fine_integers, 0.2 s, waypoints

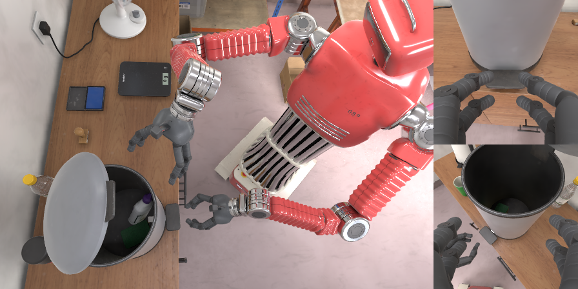R 644 -249 397, 66 5 -75, 9 -100 1, 114, tips 18 -65 147, 18 65 147, -18 64 147, -18 -65 147. L 652 -108 117, 62 -55 -56, -67 -74 0, 30, tips 18 23 147, 18 -23 147, -18 -23 147, -18 23 147. Camera 731 -63 1065, -31 -15 -94, -67 73 11
64404,-24943,39748,-29138,-1355,-10966,11398,1849,-6526,14701,1842,6472,14731,-1842,6449,14693,-1842,-6454,14704,65196,-10761,11688,23434,-9027,12513,2998,1843,2312,14708,1842,-2286,14688,-1842,-2298,14687,-1842,2319,14677

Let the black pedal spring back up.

61954,-24978,39504,-28915,-1286,-11256,12610,1849,-7426,14701,1842,7372,14731,-1842,7449,14693,-1842,-7354,14704,61695,-7710,12722,23442,-9033,12443,4156,1842,3012,14708,1842,-2986,14688,-1842,-2998,14687,-1842,2919,14677
